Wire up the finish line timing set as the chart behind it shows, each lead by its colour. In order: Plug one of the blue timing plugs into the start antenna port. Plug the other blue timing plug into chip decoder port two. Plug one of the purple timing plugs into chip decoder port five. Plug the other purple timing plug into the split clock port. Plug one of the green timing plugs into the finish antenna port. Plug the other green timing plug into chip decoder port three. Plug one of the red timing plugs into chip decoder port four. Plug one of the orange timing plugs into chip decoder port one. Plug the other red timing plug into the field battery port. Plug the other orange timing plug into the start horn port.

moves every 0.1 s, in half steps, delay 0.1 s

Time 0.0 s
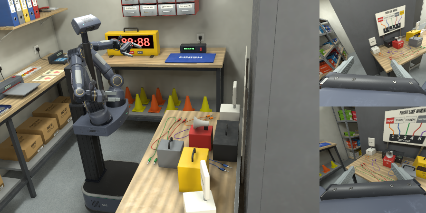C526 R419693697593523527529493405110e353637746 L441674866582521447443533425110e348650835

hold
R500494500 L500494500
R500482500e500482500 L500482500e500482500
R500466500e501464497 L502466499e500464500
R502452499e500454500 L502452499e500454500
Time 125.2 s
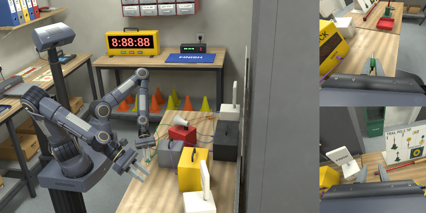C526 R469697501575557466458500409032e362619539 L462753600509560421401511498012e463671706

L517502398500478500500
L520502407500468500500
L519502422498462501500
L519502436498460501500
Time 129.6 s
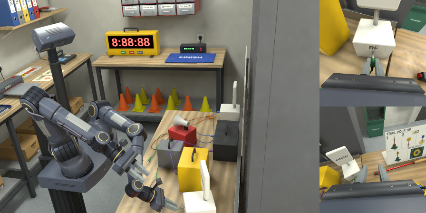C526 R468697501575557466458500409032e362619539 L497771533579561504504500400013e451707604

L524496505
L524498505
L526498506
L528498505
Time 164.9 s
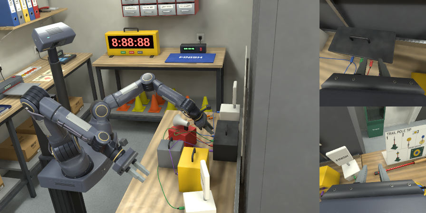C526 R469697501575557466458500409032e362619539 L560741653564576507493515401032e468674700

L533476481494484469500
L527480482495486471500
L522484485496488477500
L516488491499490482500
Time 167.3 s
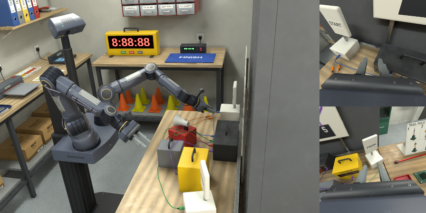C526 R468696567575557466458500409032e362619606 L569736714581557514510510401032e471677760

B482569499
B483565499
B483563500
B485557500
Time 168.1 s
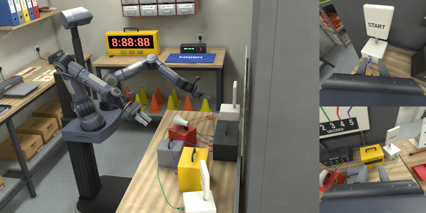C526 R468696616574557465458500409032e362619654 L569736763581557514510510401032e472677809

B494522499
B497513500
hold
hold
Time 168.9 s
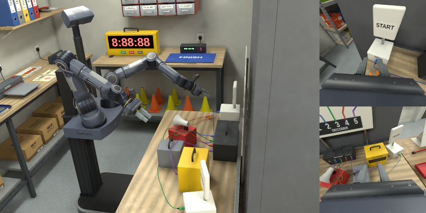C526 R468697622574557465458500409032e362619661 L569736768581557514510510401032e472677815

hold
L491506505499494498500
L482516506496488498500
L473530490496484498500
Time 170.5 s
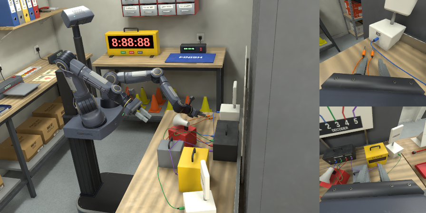C526 R468697622574557465458500409032e362619661 L558768756576553538545500411032e479700793

hold
hold
hold
L499498503
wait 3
L512500509
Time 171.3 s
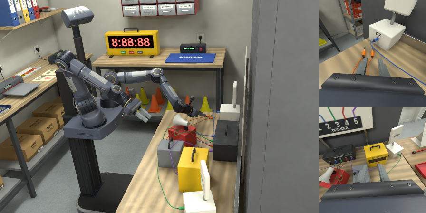C526 R468697622574557465458500409032e362619661 L559768756576553538545500411032e479700793

L532504519
L549514529
L558524533
L554538529
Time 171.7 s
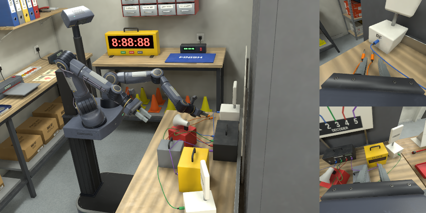C526 R468697622574557465458500409032e362619661 L566770760576553538545500411032e479704792

L540544521
L520540511
L507528505
L499516503
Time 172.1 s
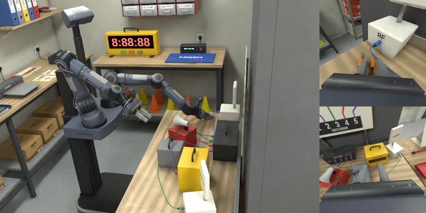C526 R468697622574557465458500409032e362619661 L574779764576553538545500411032e479711788

hold
hold
L498498501500500500468
hold
hold
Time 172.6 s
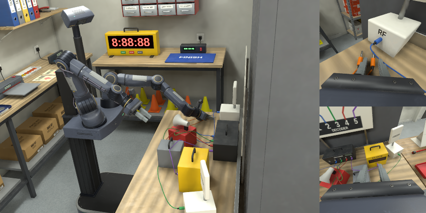C526 R468697622574557465458500409032e362619661 L574780764576553538545500411032e478712788

hold
hold
hold
hold
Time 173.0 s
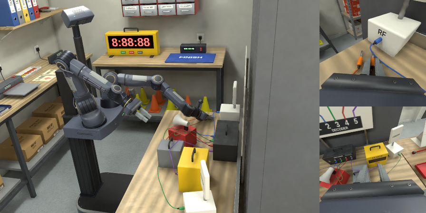C526 R468697622574557465458500409032e362619661 L574780764576553538545500411013e479712788

hold
L484492493
L469484486
L456470479
L450458478
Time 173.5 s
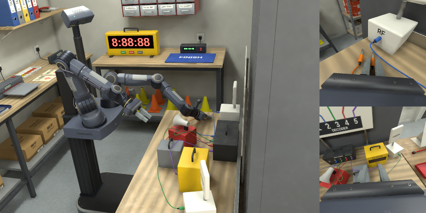C526 R468697622574557465458500409032e362619661 L569777761576553538545500410013e479708791

L457442478499500498500
L469430479497502499500
L481434467495510499500
L488444451494518497500
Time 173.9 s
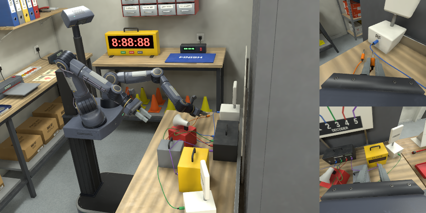C526 R468697622574557465458500409032e362619661 L562765756578553535542498409013e479698795

L490456432488526495500e499480510
L490460418485530495500
L489464414484534496500
L487464410484536496500
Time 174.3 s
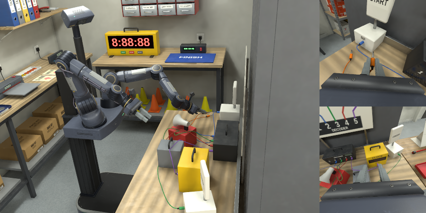C526 R468697622574557465458500409032e362619661 L560756740584552513522488403013e479693796

L487468410485534497500
L487468410483534498500
L486468411484536500500
L486470416484534500500
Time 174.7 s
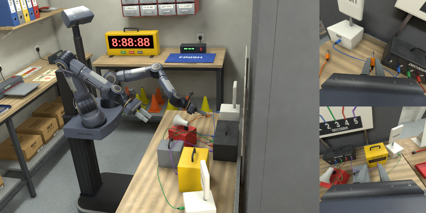C526 R468697622574557465458500409032e362619661 L558750721585551485497477403013e479691796

L485480423485530502500
L486496432487526501500
L490518450489520502500
L492534466492516502500
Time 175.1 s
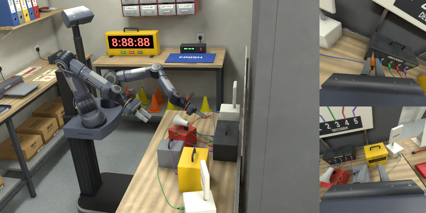C526 R468697622574557465458500409032e362619661 L555749706579550465480468408013e479693794

L494538482
L497532495
L497518499500502500500
hold
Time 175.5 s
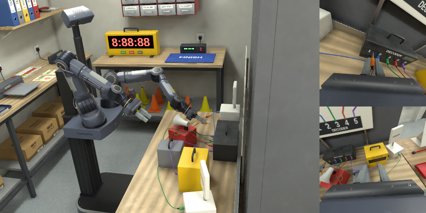C526 R468697622574557465458500409032e362619661 L555756703578550461476466409013e479699793

hold
L498498501
L500500500
L511502498
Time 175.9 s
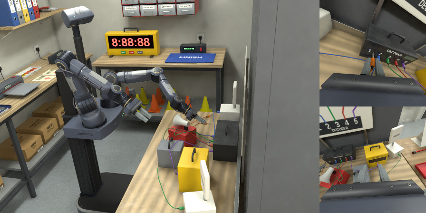C526 R468697622574557465458500409032e362619661 L555756703577550461476466409013e479699793

L520506495
L522516494
L519528496500498500500
L508542498
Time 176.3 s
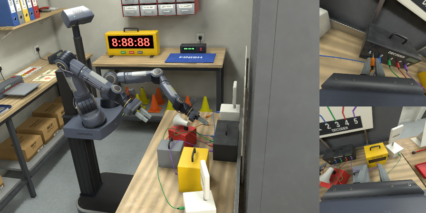C526 R468697622574557465458500409032e362619661 L559759702577550461476466409013e480702789

L502550499
L501546502
L503536501
L509522499
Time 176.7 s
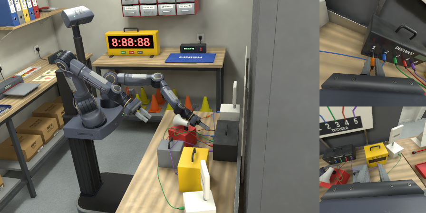C526 R468697622574557465458500409032e362619661 L560769702578550462477466409013e479709787

L514510496
L517500497
L514498496
L510498497
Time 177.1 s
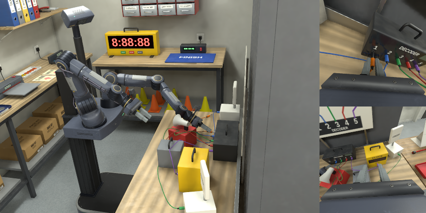C526 R468697622574557465458500409032e362619661 L564771701578550461477466409013e479710784

L508498498
hold
hold
hold
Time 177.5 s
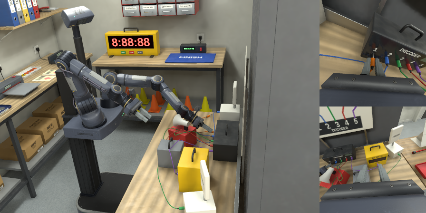C526 R468697622574557465458500409032e362619661 L565771701578550462477466409013e479710782

L503498501
L509498499
L515498498
L522498494499500498500
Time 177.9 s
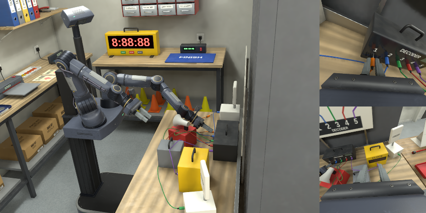C526 R468697622574557465458500409032e362619661 L566771700577550461477466409013e478710781

L527500494
L525500495
L531498494
L528498493
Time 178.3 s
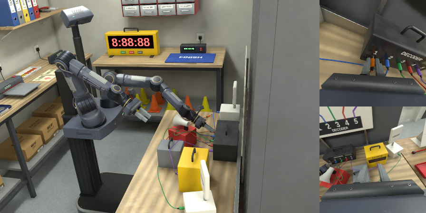C526 R468697622574557465458500409032e362619661 L569771700577551461477466409013e478710777

L523498496
L514498496
hold
hold
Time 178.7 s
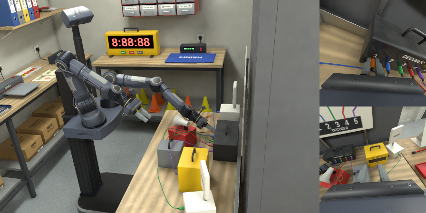C526 R468697622574557465458500409032e362619661 L571771699577550461477466409013e478711775

hold
L502496499
L497496502
hold
hold
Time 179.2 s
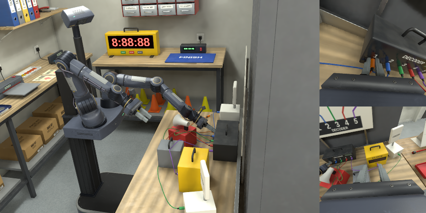C526 R469697622574557466458500409032e362619661 L571771699577550461477466409013e478711776

hold
hold
L496496500499500498510
L496496500499500498508
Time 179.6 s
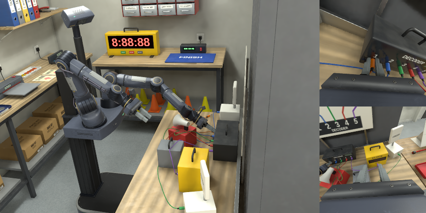C526 R468697622574557465458500409032e362619661 L571771699577550461477466409013e478711776

hold
L497496502500500500500
L498496504
L494490506
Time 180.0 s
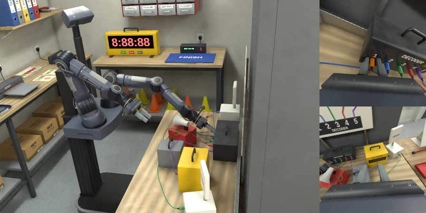C526 R468697622574557465458500409032e362619661 L571771699577550461477465409021e478710776

R499500505 L486484508
R499506519 L481478511
R500514537 L477474513500500500511
R502526559500496500500 L475466517
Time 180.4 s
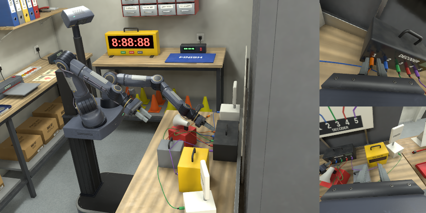C526 R469698625574557465458500409032e362619661 L567767701577550461477466409021e479707782

R505532576500494500500 L471462526
R505538589500490500500 L464452537503500501500
R509544599500486500500 L460442551505498501500
R513546603500480500500 L457438566507498500500
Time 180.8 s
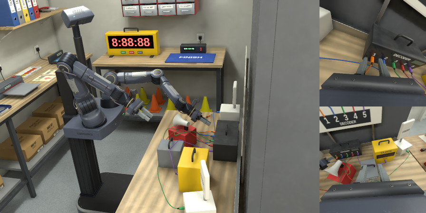C526 R470707643577557471464500407032e366622654 L560757708578551462477467408032e479698794

R516548604500476500500 L456442576508498502500
R519546605500470500500 L458444582508496502500
R522546605500466500500e573554430 L459444584510496501500
R526544601500464500500 L459444584510496501500
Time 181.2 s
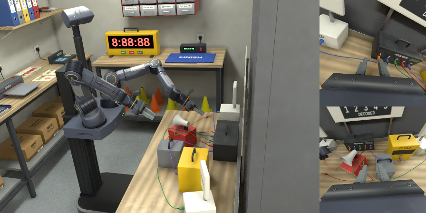C526 R475717665581557487484500401032e379630641 L552745725578553467479473406032e475684809

R526544596501462502500 L458444587510496501500
R526540589501460502500 L457446585510496501500
R525536583500460500500 L458446587511494498500
R525536580500460500500 L458444587511494498500
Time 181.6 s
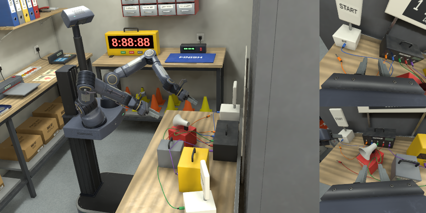C526 R481726684581558510513500401032e394642632 L543733743579555474482480404032e466668822

R526534577500462500500 L459444584509496499500
R529536578500462500500 L459442584509496499500
R532536579500460500500 L458444587509494499500
R533536578501460502500 L458444587509494499500
